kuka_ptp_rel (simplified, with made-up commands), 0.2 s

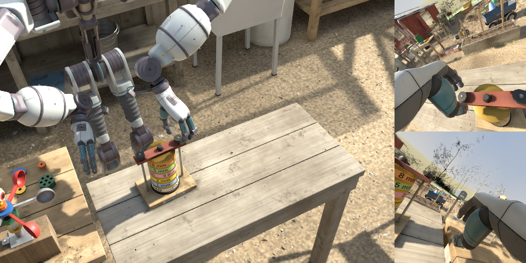R joints 99 46 -147 136 -13 -110 138, 500 -271 931, 56 -23 -80, 74 -30 61, 50, tips 21 23 153, 33 93 155, 9 93 154. L joints 116 26 -119 117 56 -79 122, 629 21 1032, 0 -3 -100, -92 -39 1, 46, tips 21 -25 153, 33 -91 154, 9 -92 154. Torso joints 547. Base. Camera 1568 -449 2088, -61 36 -71, 55 83 -5

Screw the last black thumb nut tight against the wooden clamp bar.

R: PTP_REL {A1 -0.11, A2 -0.01, A3 -0.04, A4 0.00, A5 -0.06, A6 -0.05, A7 0.05}
R: GRIP(50.0)
L: PTP_REL {A1 -2.14, A2 -4.36, A3 2.72, A4 -5.81, A5 10.54, A6 -10.97, A7 16.86}
L: GRIP(46.2)
